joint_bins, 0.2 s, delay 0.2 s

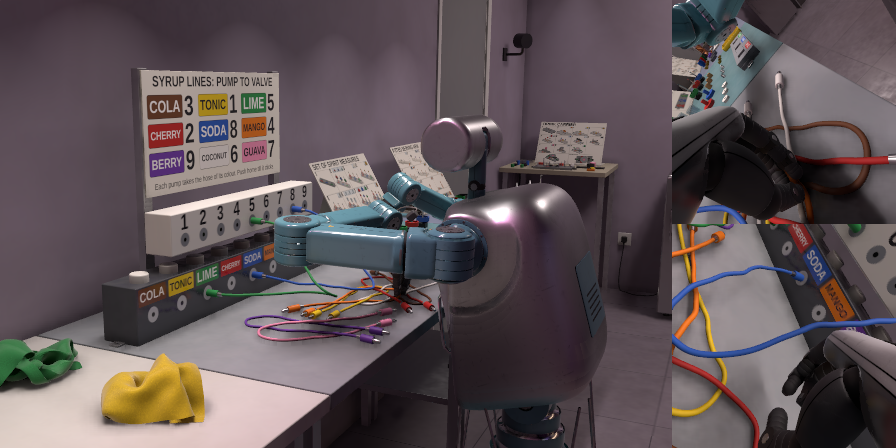R joints 86 55 -54 133 68 -83 32, 489 -171 56, 7 -6 -100, 80 60 2, 8, tips 18 31 106, 18 64 108, 6 43 74. L joints 109 18 -87 128 74 -58 25, 348 -74 24, 8 -2 -100, 0 100 -2, 3, tips 15 -38 124, 23 -56 125, 6 -56 125. Torso joints 151. Base. Camera -337 1628 520, 44 -88 -18, -89 -45 0

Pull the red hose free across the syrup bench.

113 130 122 130 111 139 128 21 128 128 128 128 128 128 128 128 128 128 128 128 128 128 128 128 0 129 120 125 128 131 127 128 131 126 128 128 128 128
